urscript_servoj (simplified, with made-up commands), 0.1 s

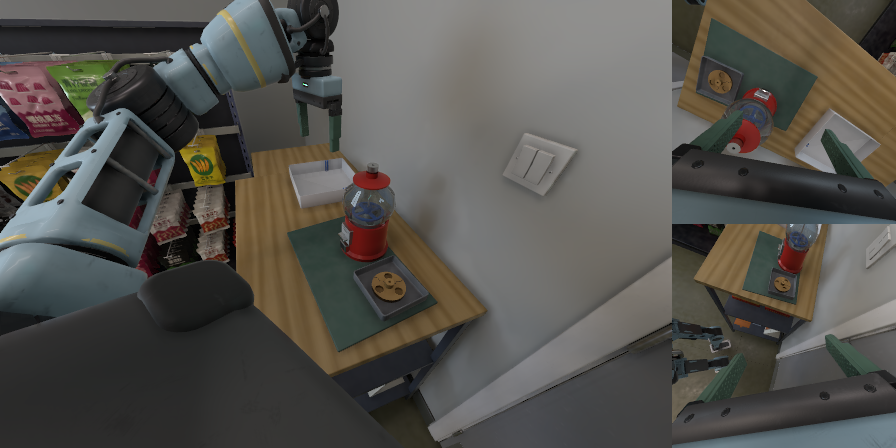R joints 43 131 14 142 -29 42 -50, 310 -193 1215, 38 50 -78, 92 -11 38, 110. L joints 138 51 -93 72 -80 111 -171, 535 413 1192, 1 1 -100, 22 97 1, 109. Torso joints 447. Base. Head 39 40. Camera 156 54 1370, 60 48 -64, 63 -78 0
right: servoj([0.7484, 2.2883, 0.2377, 2.4728, -0.5109, 0.7360, -0.8736])
right: rq_move(0)
left: servoj([2.4014, 0.8935, -1.6172, 1.2589, -1.4000, 1.9426, -2.9765])
left: rq_move(2)
set_torso([0.447])
set_base([0.000, 0.000, 0.0000])
set_head([0.6818, 0.6971])

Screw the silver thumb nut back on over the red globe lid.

halt
